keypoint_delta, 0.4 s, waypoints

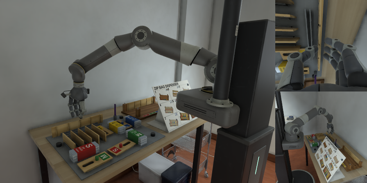R -350 386 990, -8 99 8, -68 -11 72, 18, tips 0 -22 176, 30 19 178, 0 20 178, -30 19 178. Base. Camera 493, 0 24 97, 100 -2 0

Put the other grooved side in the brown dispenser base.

R499537500497500504503502497t500500500i500499500m500499500r500500500
